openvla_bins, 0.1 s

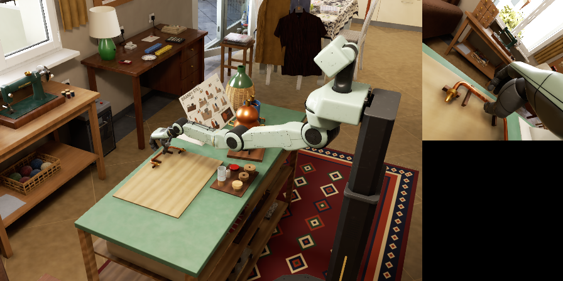R -275 48 2309, -7 70 71, -84 -42 34, 32, tips 20 30 149, 30 81 150, 8 82 150, -13 48 80. Base. Camera 1314, 1 -85 -52

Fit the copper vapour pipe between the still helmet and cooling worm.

128 133 131 128 128 128 71 128 128 128 128 128 128 128 128 128 128 128 128 128 128 128
